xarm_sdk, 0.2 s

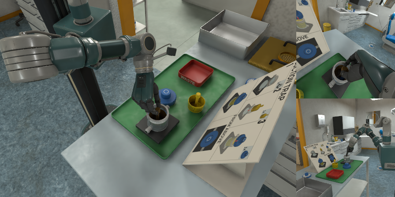R 463 -186 112, 36 5 -93, 12 -99 0, 5, tips 15 32 124, 16 60 125, 6 44 70, -10 40 61, -21 40 56. Camera 630 -552 662, -30 56 -77, 90 44 -4
arm.set_servo_cartesian([463.2, -185.9, 112.1, -179.7, -21.2, 6.7])
arm.set_gripper_position(45)
arm.move_thumb(15.0, 32.2, 124.2)
arm.move_index(15.6, 60.5, 125.3)
arm.move_middle(6.4, 44.1, 69.6)
arm.move_ring(-9.9, 40.0, 61.3)
arm.move_little(-20.9, 39.5, 55.5)

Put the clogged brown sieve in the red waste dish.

arm.set_servo_cartesian([463.7, -185.5, 142.3, -179.7, -21.5, 9.0])
arm.set_gripper_position(0)
arm.move_thumb(15.9, 41.1, 122.1)
arm.move_index(16.6, 53.5, 123.4)
arm.move_middle(6.4, 44.0, 67.1)
arm.move_ring(-10.0, 40.1, 59.5)
arm.move_little(-20.9, 39.5, 53.8)
